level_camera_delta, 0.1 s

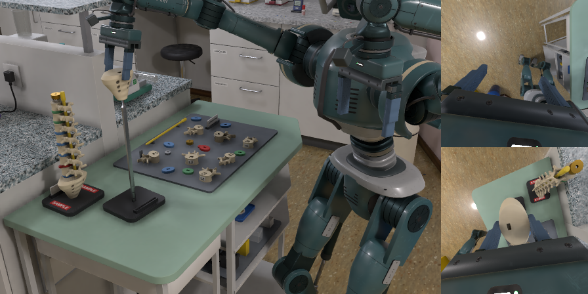R -284 425 1326, -16 97 -20, -79 -1 61, 56. L 257 378 880, 0 100 0, -46 0 89, 110. Base. Camera 1639, -1 44 90, 100 2 0

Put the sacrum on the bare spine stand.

R501508500500500500498 L500500500 B500500500
